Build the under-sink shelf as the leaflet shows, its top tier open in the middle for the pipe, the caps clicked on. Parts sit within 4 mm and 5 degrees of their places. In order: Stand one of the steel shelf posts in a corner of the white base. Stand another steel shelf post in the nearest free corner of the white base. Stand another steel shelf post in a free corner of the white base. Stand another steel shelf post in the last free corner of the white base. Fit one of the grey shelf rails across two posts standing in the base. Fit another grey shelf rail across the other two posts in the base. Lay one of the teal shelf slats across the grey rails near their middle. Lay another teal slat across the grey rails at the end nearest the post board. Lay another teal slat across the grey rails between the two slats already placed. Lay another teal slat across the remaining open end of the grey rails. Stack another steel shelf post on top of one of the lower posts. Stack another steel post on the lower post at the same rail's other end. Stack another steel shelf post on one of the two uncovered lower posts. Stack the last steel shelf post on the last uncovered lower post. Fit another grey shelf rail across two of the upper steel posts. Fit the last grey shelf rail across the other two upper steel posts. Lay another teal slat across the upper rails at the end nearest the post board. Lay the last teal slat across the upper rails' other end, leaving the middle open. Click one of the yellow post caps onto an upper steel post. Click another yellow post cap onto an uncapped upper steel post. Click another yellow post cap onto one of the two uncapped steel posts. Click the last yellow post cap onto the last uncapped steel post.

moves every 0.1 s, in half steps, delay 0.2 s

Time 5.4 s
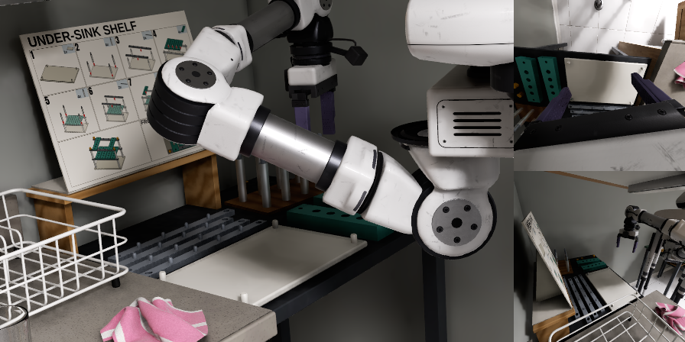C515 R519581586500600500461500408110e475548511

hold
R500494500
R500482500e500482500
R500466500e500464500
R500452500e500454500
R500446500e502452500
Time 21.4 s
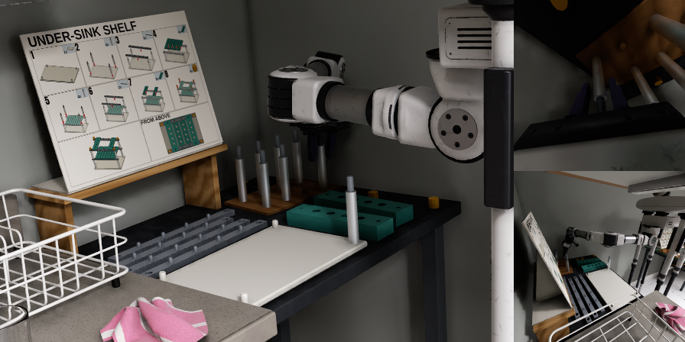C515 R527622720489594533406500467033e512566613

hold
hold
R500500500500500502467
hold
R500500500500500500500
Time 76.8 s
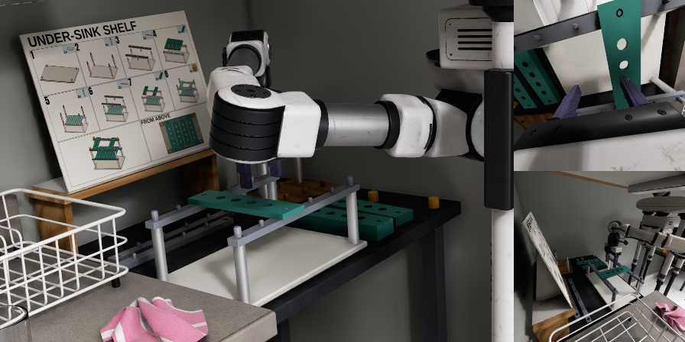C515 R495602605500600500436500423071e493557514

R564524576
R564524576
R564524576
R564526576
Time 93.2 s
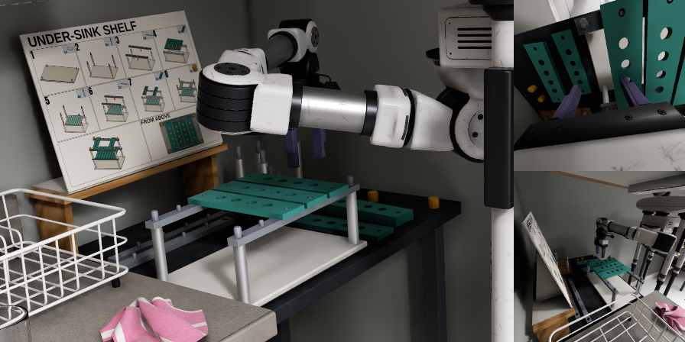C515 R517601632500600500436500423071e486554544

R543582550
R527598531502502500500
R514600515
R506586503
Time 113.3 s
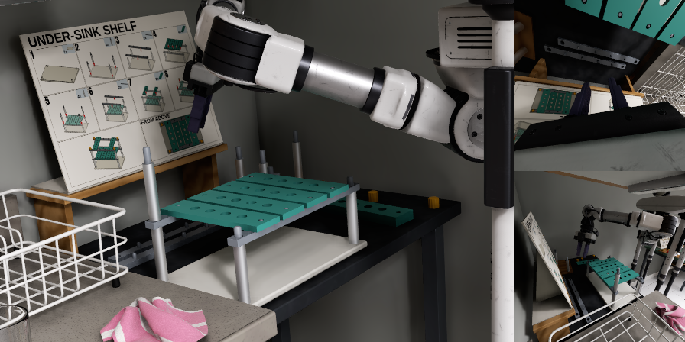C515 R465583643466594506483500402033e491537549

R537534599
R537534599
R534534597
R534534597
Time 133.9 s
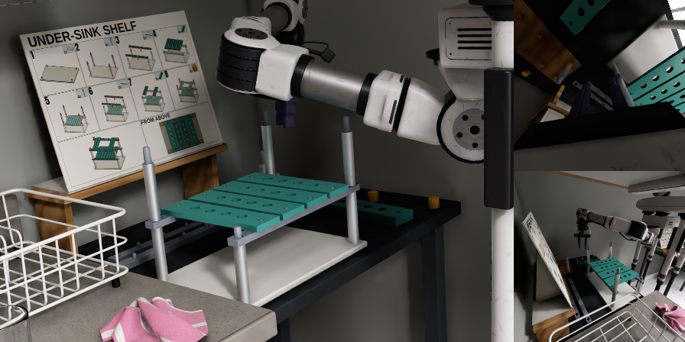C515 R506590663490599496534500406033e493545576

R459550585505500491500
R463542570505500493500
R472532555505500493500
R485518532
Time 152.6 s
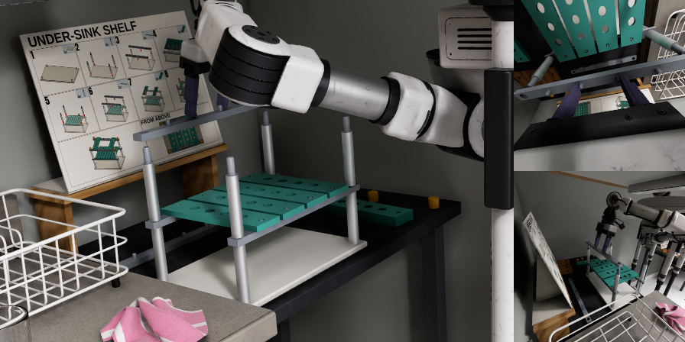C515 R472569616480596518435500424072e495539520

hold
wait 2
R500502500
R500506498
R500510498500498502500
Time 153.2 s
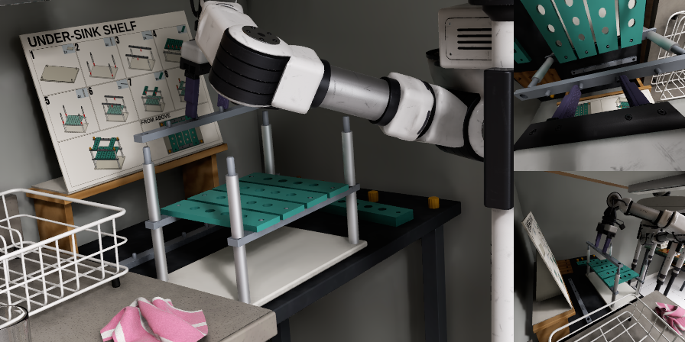C515 R472570616480596518435501424072e495540520

R500512498
R500512500
R500510500502500500500
R500510500
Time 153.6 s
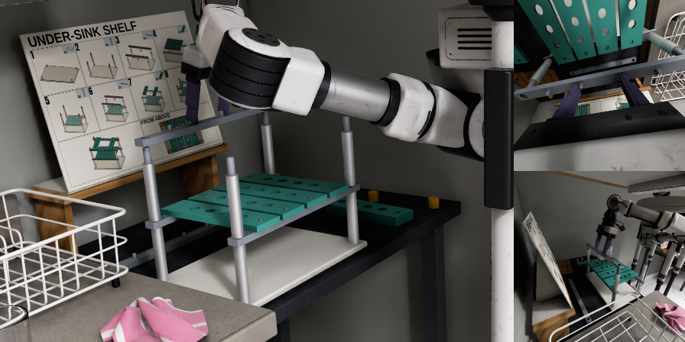C515 R472572616479596517436500423072e495540519

R500512500
R500512500
R500510500
R500510500
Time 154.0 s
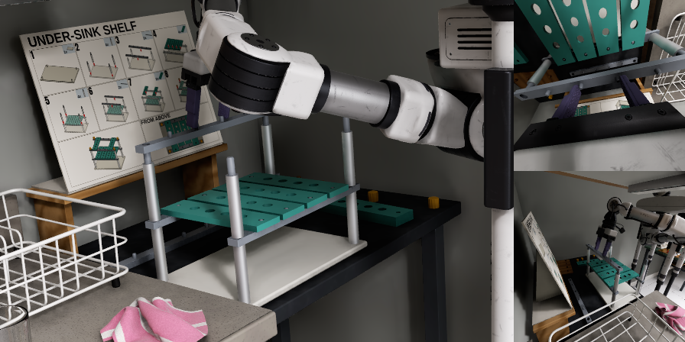C515 R472575616479596518436501423072e495542518

R502512500
R500512500
R500510500
R500510500
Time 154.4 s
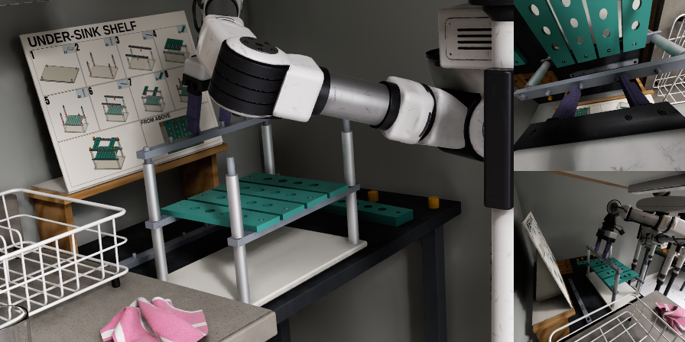C515 R472577616479596518436501423072e495543518

R500510500
R500508500
hold
hold
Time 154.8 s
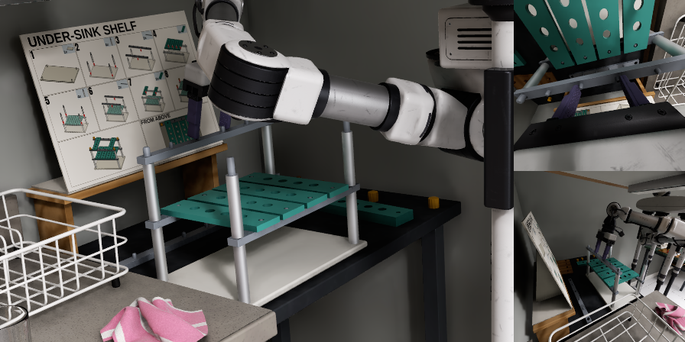C515 R472579616479596518436501423072e494544518

hold
R500500500500500500514
hold
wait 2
R500496500
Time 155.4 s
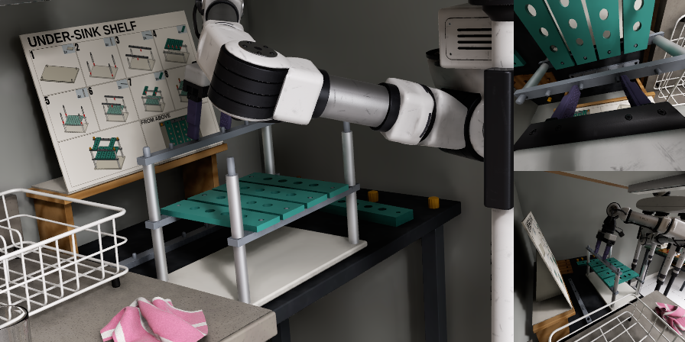C515 R472579616479596518436500423082e494544518

R500484500
R493476507498500498500
R474476523493500495500
R458492537491500491500
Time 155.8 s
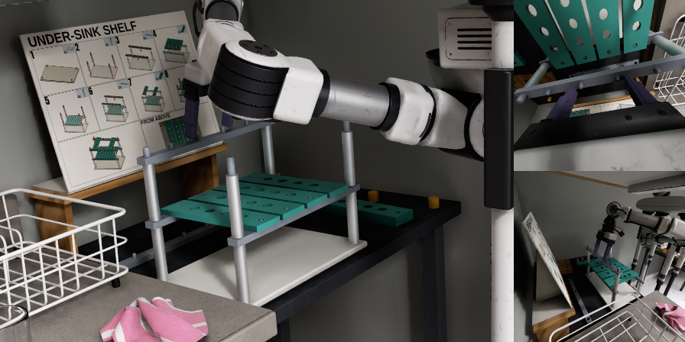C515 R472578616479596518436501423086e495543518

R448522546491500487500
R443544548489500487500
R443552548489502487500
R445554548489502489500
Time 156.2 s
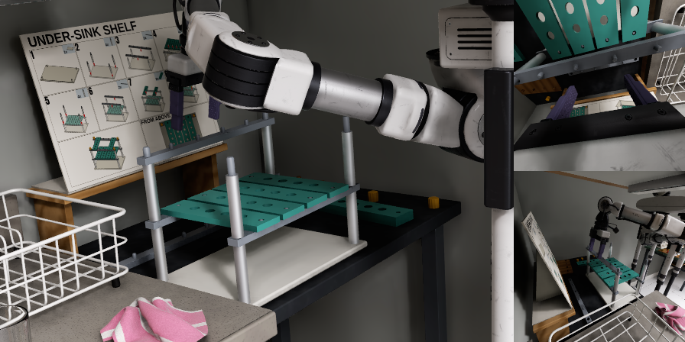C515 R464577623486598513436501423086e492542529

R445556548489500489500
R450550543491500491500
R461538534493500493500
R474524521496500496500
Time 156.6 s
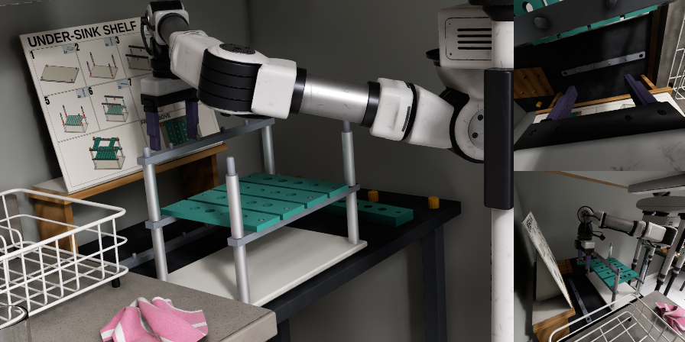C515 R452588633495600504435500424086e488548548

R487510509498500498500
hold
hold
hold
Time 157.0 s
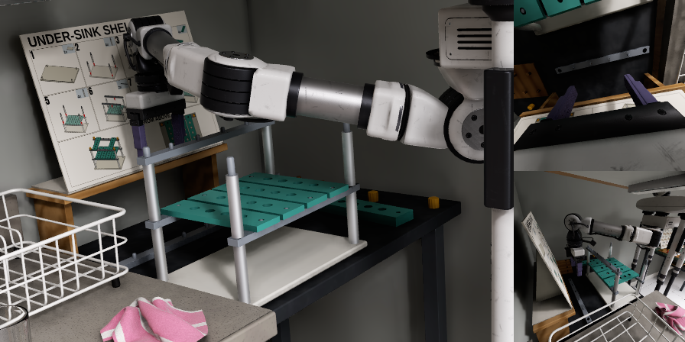C515 R447593638500600501435500424086e488551558

R502506502
R505518508500502500500e500496504
R508536515498504500500e505490508
R510554519498506500500e505486512
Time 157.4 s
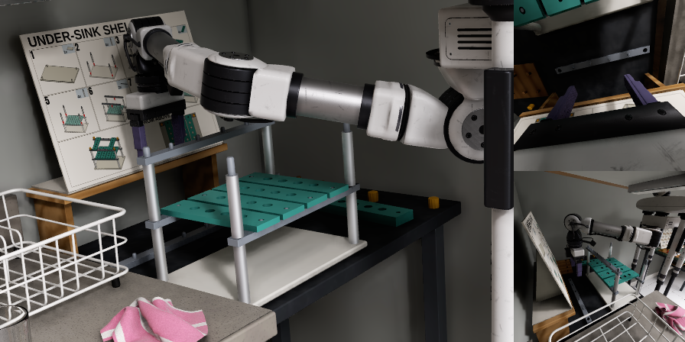C515 R447594638500600501435500424086e488551558

R510570519500506500500e505484512
R507580513e507480511
R504584504e507478513
R499580494500498498500e507482513
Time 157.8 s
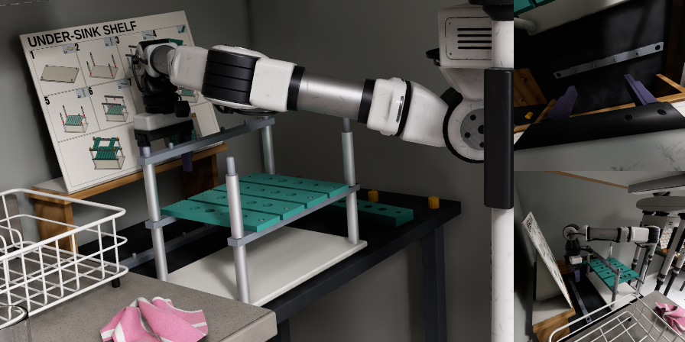C515 R449607642500600500432500426086e488549560

R493572487502496500500e507480511
R488560483502496502500e507482507
R488544481500496502500e506486503
R490528485500496500500e504492502
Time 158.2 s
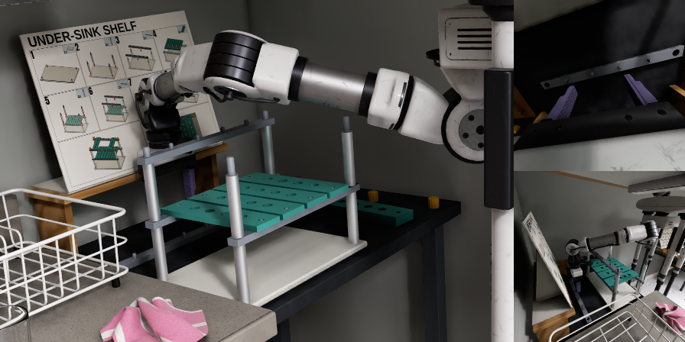C515 R448623641500600501434500425086e490544563

R495512492
hold
hold
hold
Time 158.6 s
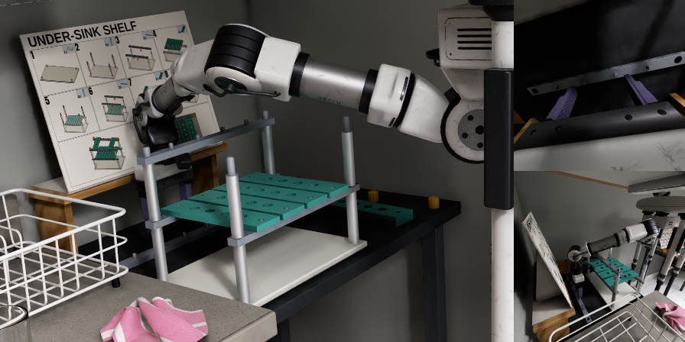C515 R446628638499600501435500424086e491543564

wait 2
R500506500
R500526500
R500548502500500502500e492528501
R500544502e492528499
R500522502e496516498
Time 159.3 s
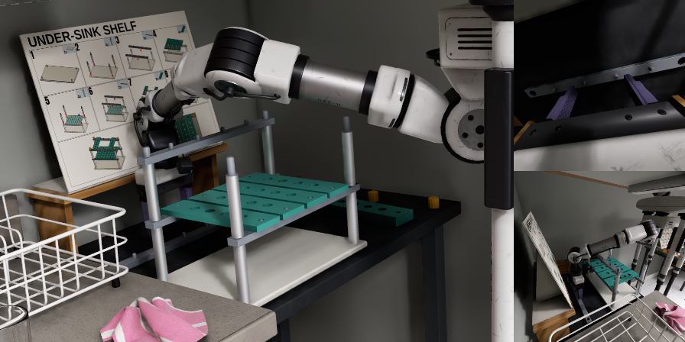C515 R446632638499600501435500424086e490544564

R500504500
hold
hold
R500500500500498500460
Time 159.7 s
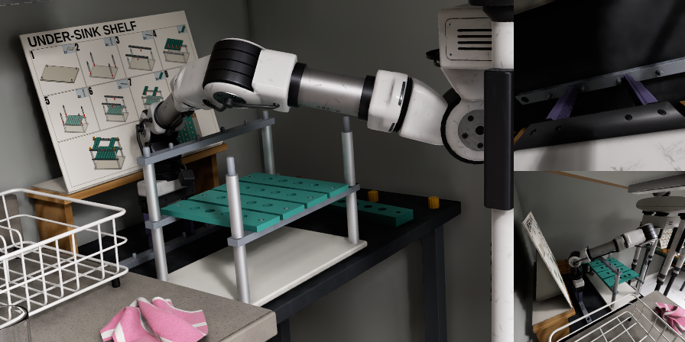C515 R446636639499600501435500424086e489548564

R500500500500498500460
R500500500500500500460
R500500500500502500460
R500500500500500500490
R500500500500500500490
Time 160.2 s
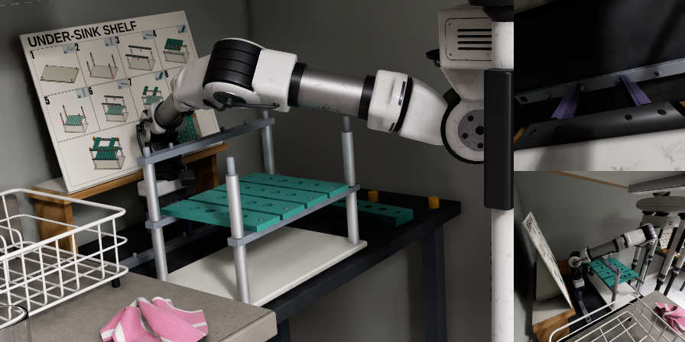C515 R446636639498600501436500423073e489548564

R500496500500500500490
R500486500e497504490
R500466500e496504482
R500434500e497496476
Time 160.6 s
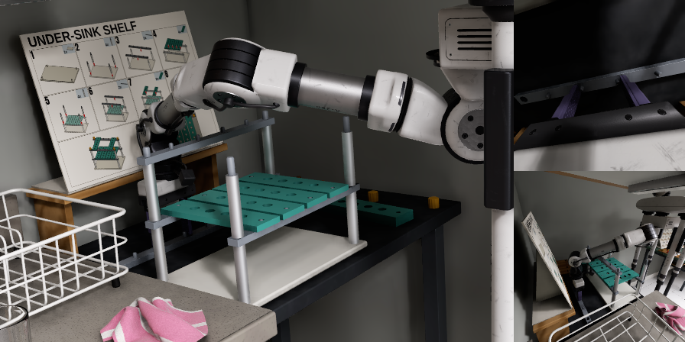C515 R446636639498600501435500424072e489548564

R498404500e504476481
R498388500e505472489
R500386502e503484488
R498386502e503490492
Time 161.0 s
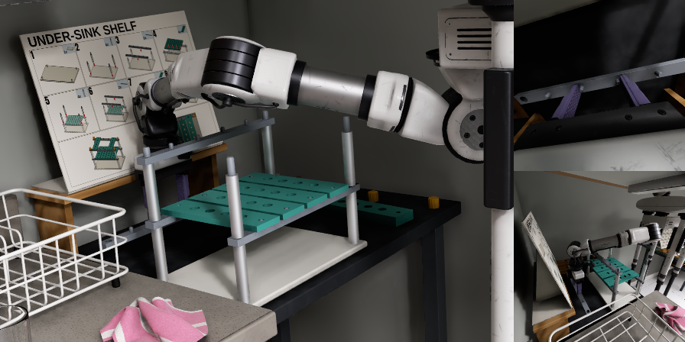C515 R446620638498600501436500424072e489546560

R498388500e504488500
R500386500e511474507
R504386496
R517390486e514464495
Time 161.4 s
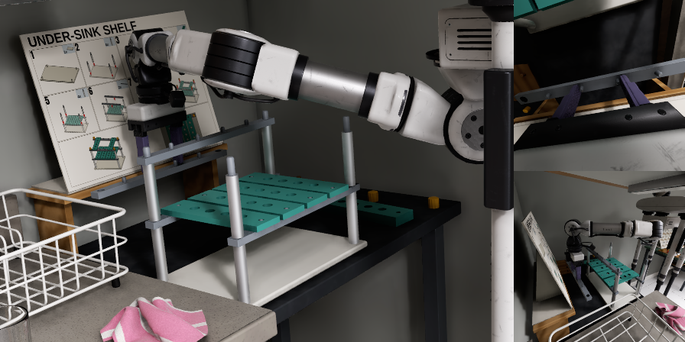C515 R446596639499600501436500424072e490543558

R531400473e509468475
R550420455e508470445
R568442443e504482423
R579466431e504490407
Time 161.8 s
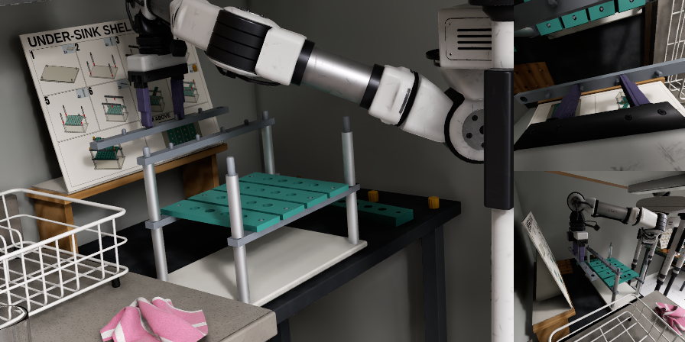C515 R451574634499600501435500424072e493535557

R585486427e512490402
R589496424e520488401
R591500424e524490405
R589500424e529490410
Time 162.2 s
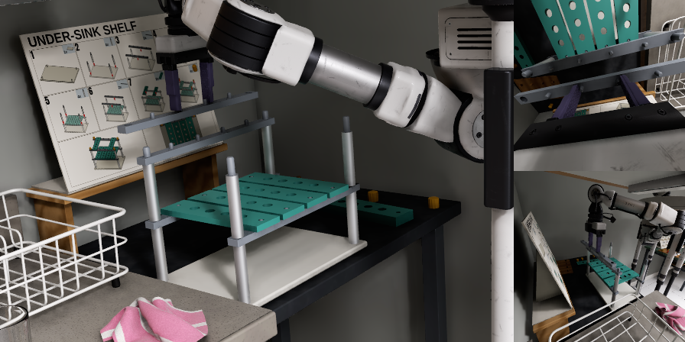C515 R468567620498600501435499424072e494531538

R589502424e533492414
R589502424e535498416
R589500424500502496500e538502420
R589502424e534512424
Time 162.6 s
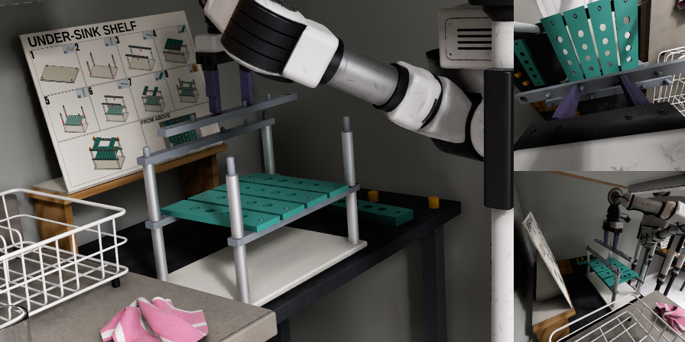C515 R486567604498600501435499424072e501529518

R585508429e529524431
R567516445e520528446
R546522463
R524518481
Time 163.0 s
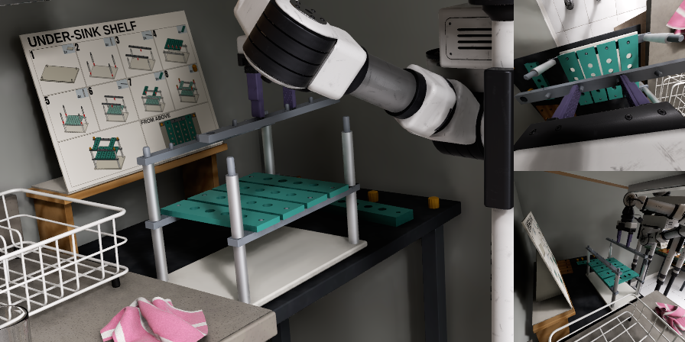C515 R504568589498600500435499424072e508531502

R509508493
R502502498
hold
hold
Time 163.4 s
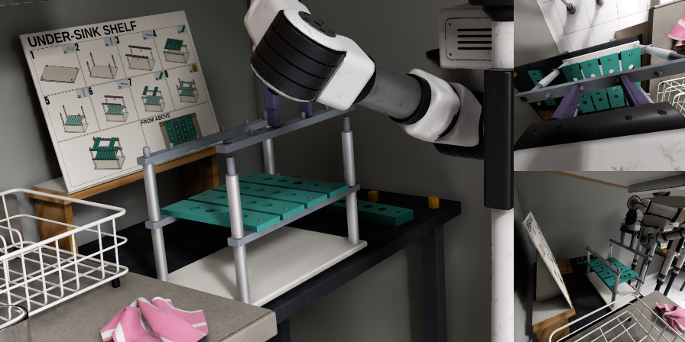C515 R509571585499600500435500424072e510535497

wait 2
R502500500
R502504498500498502500
R502508498
R500510498500498502500
R500512500
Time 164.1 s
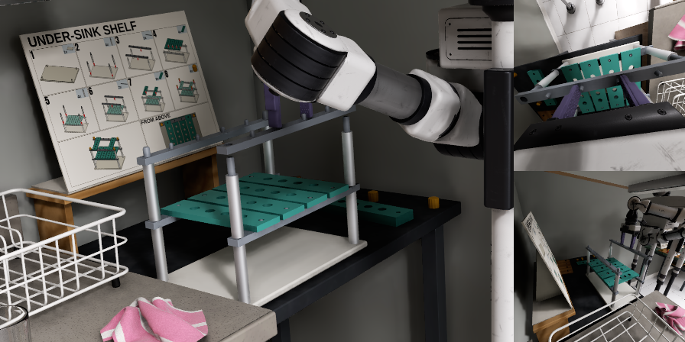C515 R509572585499600500435499424072e510535496

R500512500
R500512500
R500510500
R500510500
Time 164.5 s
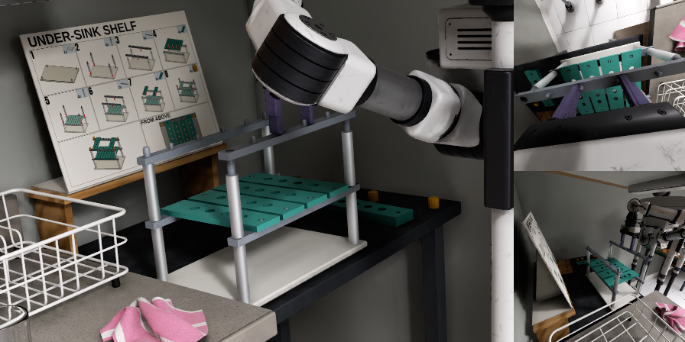C515 R509574585498600500436499423072e510536496

R500512500
R500512500
R500510500
R500510500
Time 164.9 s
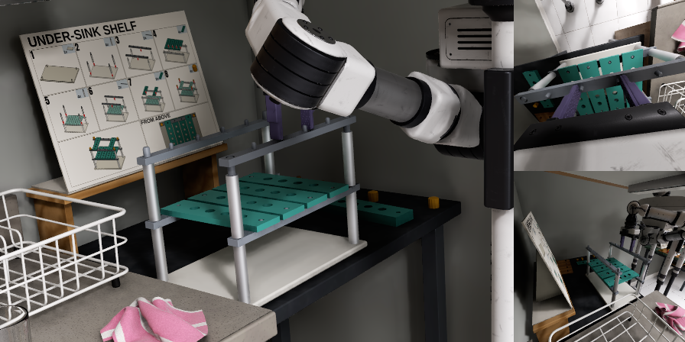C515 R509577584498600500436499423072e510537496

R500512500
R500512500
R500510500
R500506500
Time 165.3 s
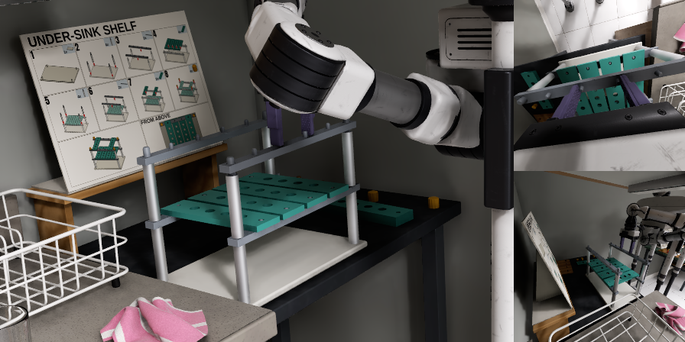C515 R509579585498600500436499423072e510538495

hold
hold
R500500500500500500511
hold
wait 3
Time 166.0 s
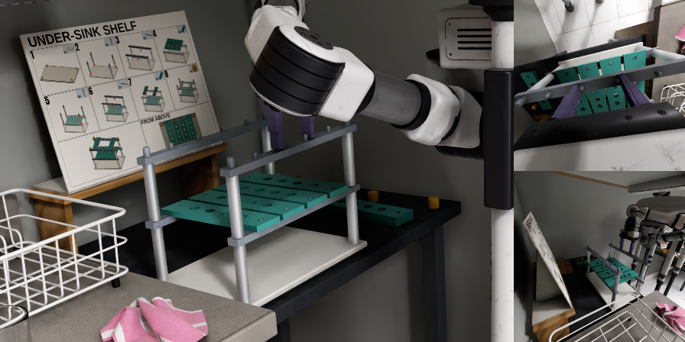C515 R509580585498600500436499423072e509539495

hold
R500496500e506490499
R500484500e506486499
R505472512
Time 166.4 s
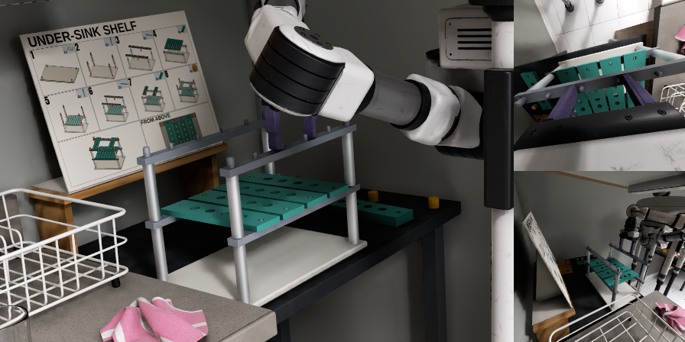C515 R509581585498600500436499423083e509539495

R516464539
R527474564500502500500
R535500583500504500500e453488587
R540522590e444504600
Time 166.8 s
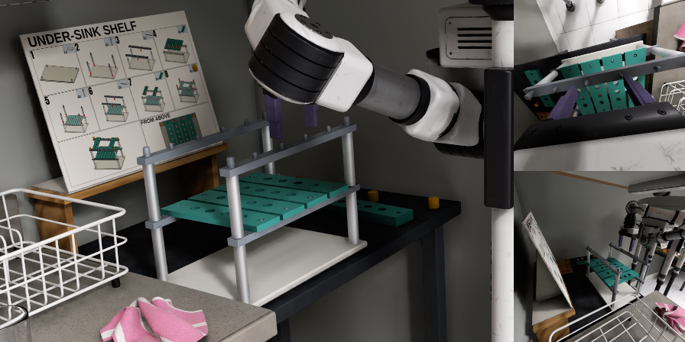C515 R510575588498600501436499423083e509534499

R540532592500504500500e439522611
R542532592500504500500e451516610
R542534592e462520613
R540534592502502498500e468528614
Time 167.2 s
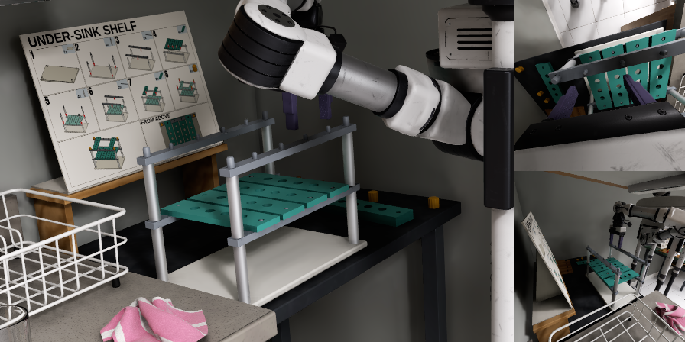C515 R518578606498600500434499425083e498534519

R540534592502504498500e479520611
R540532592502504500500
R542532592500504500500
R540532590500504500500
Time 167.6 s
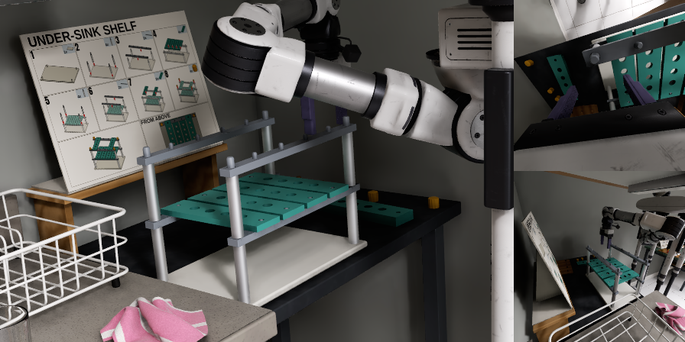C515 R527585626499600500432500427083e491538544

R538534593502504500500
R540534592
R540532592502502500500
R535530583502504500500
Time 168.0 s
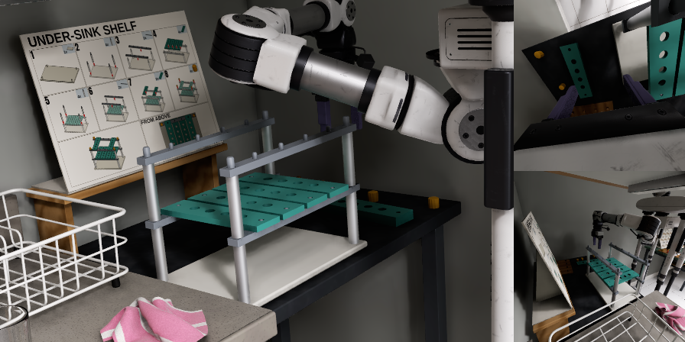C515 R535592646499600500430499428083e493539566

R527524568
R519516544
R508506521
hold
